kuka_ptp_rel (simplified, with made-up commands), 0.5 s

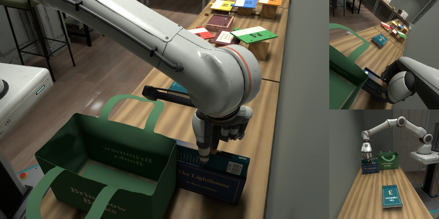R joints 14 52 59 6 88 -132, 739 -67 164, 0 -12 -99, 15 98 -12, 11, tips 21 53 175, 34 85 177, 9 85 177, -14 61 80, -31 59 72. Torso joints 572. Base. Camera 728 -477 631, -16 75 -65, 98 21 0

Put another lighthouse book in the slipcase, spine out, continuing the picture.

PTP_REL {A1 -0.07, A2 0.72, A3 0.55, A4 0.62, A5 -1.64, A6 0.07}
GRIP(15.6)
SET_thumb({thumb_x -1.9, thumb_y -27.3, thumb_z 9.5})
SET_index({index_x 3.0, index_y 20.1, index_z 7.0})
SET_middle({middle_x 1.0, middle_y 18.7, middle_z 8.3})
